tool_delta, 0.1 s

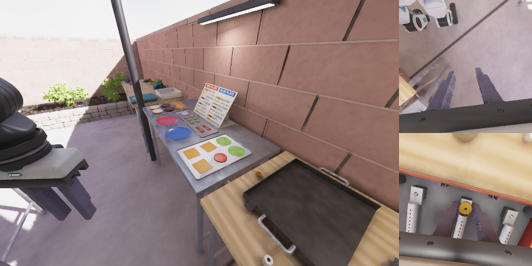R 670 461 -102, 0 100 0, 59 0 -80, 37. L -278 309 162, 0 100 0, -100 0 -3, 47. Base. Camera 1374, 0 52 85, 100 0 0

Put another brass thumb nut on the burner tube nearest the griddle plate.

R501499491500500500509 L500500500500500500500 B500500500
